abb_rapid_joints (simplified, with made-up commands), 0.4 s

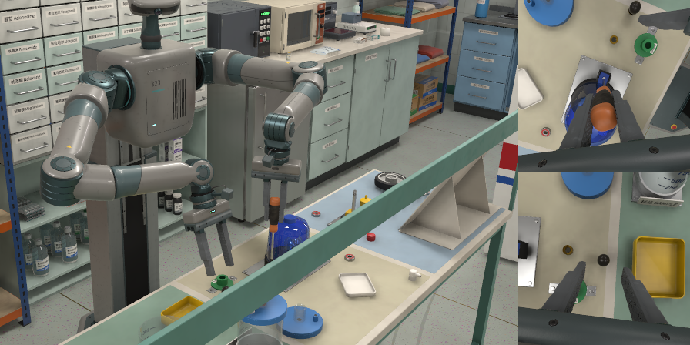R joints 70 53 -84 120 -125 81 73, 589 -271 104, 34 -2 -94, -7 -100 0, 58. L joints 95 3 -100 78 -83 81 13, 623 -86 196, 0 0 -100, -88 -48 1, 29. Torso joints 733. Base. Camera 1623 -1442 1020, -57 73 -38, 78 63 3
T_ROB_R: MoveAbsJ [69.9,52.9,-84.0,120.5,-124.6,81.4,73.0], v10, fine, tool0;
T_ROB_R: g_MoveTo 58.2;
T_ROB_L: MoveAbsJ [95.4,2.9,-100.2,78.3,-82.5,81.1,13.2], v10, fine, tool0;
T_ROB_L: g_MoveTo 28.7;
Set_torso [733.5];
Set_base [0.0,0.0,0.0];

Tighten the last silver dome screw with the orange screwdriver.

T_ROB_R: MoveAbsJ [69.7,52.8,-84.1,120.4,-124.9,81.2,73.1], v10, fine, tool0;
T_ROB_L: MoveAbsJ [97.5,2.2,-103.6,78.5,-80.0,78.5,77.0], v40, fine, tool0;
T_ROB_L: g_MoveTo 19.1;
Set_torso [735.5];
